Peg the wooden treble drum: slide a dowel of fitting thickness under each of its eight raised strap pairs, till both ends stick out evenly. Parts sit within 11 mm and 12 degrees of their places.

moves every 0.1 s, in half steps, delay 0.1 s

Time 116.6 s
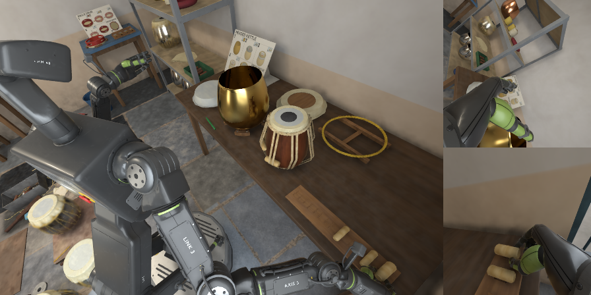C548 R582693281560567543554505416010t515530624i515565625m506544568r490540561l479539555e466642266 L400584463596488527525483405096t515512623i521394624m504394625r487393622l472396602e322652418

R469448564526494525500
R458462589532492531500m500500497r500501497l500501498e511458476
R452474604536490535500e509482492
R450482610538488536500
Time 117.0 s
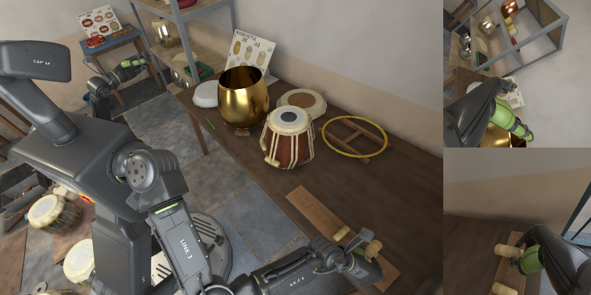C548 R573685299543567561554534423010t515530624i515565625m506544565r490541557l479540552e468634260 L400584463596488527525483405096t515512623i521394624m504394625r487393622l472396602e322652418

R449488612538486536500m500501498r499501499l500501499
R447494610538484536500
R446498612538482536500
R446500612538482536500m500501499r500501499e523508520
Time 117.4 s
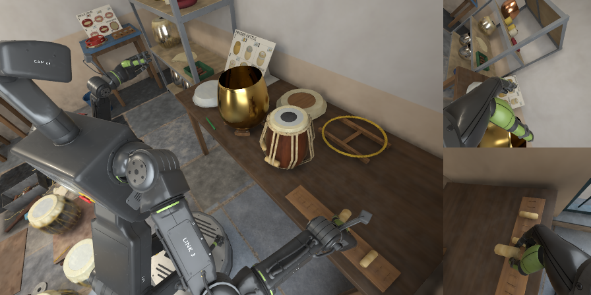C548 R561683323519556581549566443010t515530624i515565625m506545563r490542557l478541551e472634262 L400584463596488527525483405096t515512623i521394624m504394625r487393622l472396602e322652418

R446502612538484536500e522516527
R449502612540486537500e522524534
R454502608539490534500e521530538
R458500599534492531500e517532540
